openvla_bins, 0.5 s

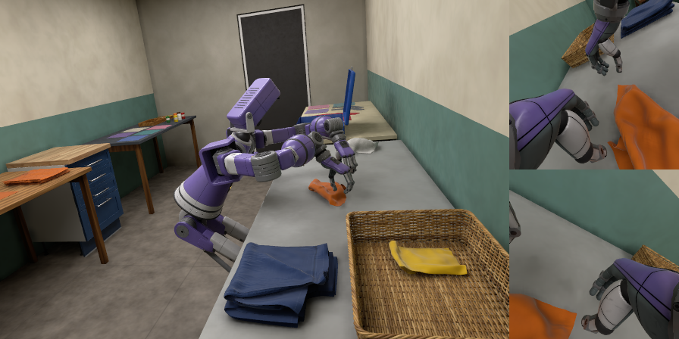R 351 77 1466, 12 95 28, 85 5 -52, 35, tips 15 22 124, 21 72 125, 4 72 125, -13 73 121. L 406 8 1633, 12 95 28, -29 -24 93, 34, tips 15 -22 125, 21 -71 125, 4 -72 125, -13 -72 122. Base. Camera 608, -12 -95 -28

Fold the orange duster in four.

138 149 144 128 127 127 92 128 128 128 128 128 128 128 128 128 128 128 128 128 159 129 132 159 137 90 128 128 127 128 128 128 128 128 128 128 128 128 128 128 128
